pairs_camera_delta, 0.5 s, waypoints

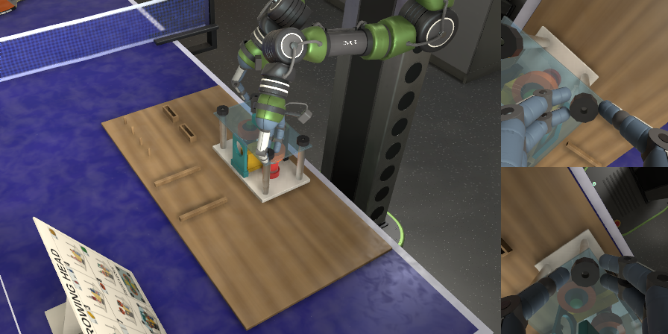R 14 -180 1344, -2 75 67, 100 -3 6, 31, tips 0 -25 145, 12 24 146, -12 24 147. L 40 -34 1180, -2 74 67, -35 62 -70, 28, tips 0 23 144, 12 -22 146, -12 -22 146. Base. Camera 901, 2 -75 -66

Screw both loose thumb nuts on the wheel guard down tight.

R: position x=+0 y=+1 z=-1 rotation rx=+1.0 ry=-46.7 rz=-40.9 grip=-4 thumb thumb_x=+0 thumb_y=+3 thumb_z=+0 index index_x=+0 index_y=-3 index_z=+0 middle middle_x=+0 middle_y=-3 middle_z=+0 | L: position x=+0 y=-1 z=-1 rotation rx=+0.5 ry=-46.9 rz=-41.6 grip=-4 thumb thumb_x=+0 thumb_y=-3 thumb_z=+1 index index_x=+0 index_y=+3 index_z=+0 middle middle_x=+0 middle_y=+3 middle_z=+1 | base forward=+0 left=+0 turn_left=+0.0
